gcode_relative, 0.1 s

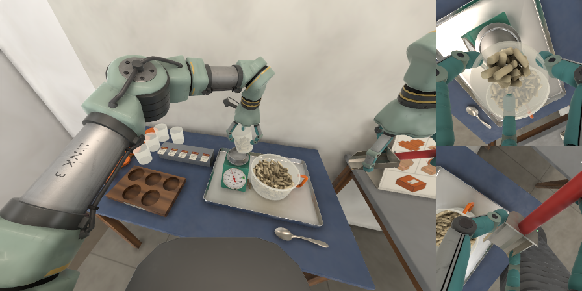R 385 -433 1113, 5 -32 -95, -99 12 -10, 88, tips 0 -11 147, 67 41 145, -54 42 145. L 574 -99 1026, 21 2 -98, 97 -16 21, 72, tips 0 44 146, 37 -22 146, -39 -22 146. Base. Head 0 40. Camera 111 -3 1369, 76 0 -65, 0 -100 0

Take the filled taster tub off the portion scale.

T1 G91 G1 X0.0 Y0.0 Z0.0 A0.0 B0.0 C0.0 S73.7
T2 G91 G1 X0.4 Y-1.8 Z0.7 A-1.8 B1.1 C5.4 S57.3
